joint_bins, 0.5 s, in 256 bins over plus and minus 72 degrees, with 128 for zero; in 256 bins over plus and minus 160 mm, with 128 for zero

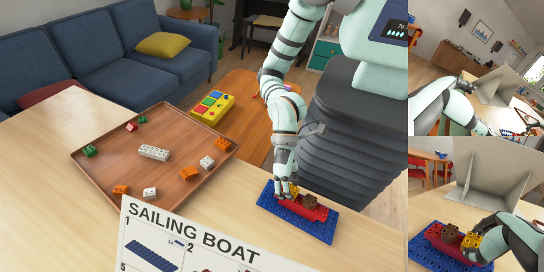R joints -2 16 -20 121 35 -76 63, 383 -111 63, 2 46 -89, 100 -10 -2, 26, tips 13 20 104, 18 58 105, 4 59 104. L joints 2 79 -45 106 24 39 96, 361 279 153, 10 -98 -16, -99 -11 5, 81, tips 13 10 103, 18 -89 104, 3 -89 105. Torso joints 287. Base. Camera 754 -138 549, -61 -38 -70, -53 85 0

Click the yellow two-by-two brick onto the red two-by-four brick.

128 127 127 128 125 127 128 38 125 108 136 128 141 132 128 135 130 128 128 128 128 128 128 128 255 128 128 128 128 128 128 128 128 128 128 128 128 128
